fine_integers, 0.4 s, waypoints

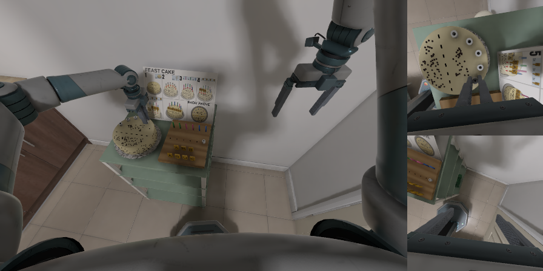R 491 -347 333, -1 0 -100, 0 -100 0, 128. L 688 274 110, 0 0 -100, 98 -22 0, 17. Base. Camera 130 -3 712, 59 -4 -81, -6 -100 0
49113,-34705,33277,-31406,44,86,12800,68831,27377,10971,-24495,-19638,-34,1681,0,0,0

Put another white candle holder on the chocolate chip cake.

49112,-34694,33279,-31410,43,86,12800,68844,27371,9772,-24505,-19646,-14,0,0,2,-4
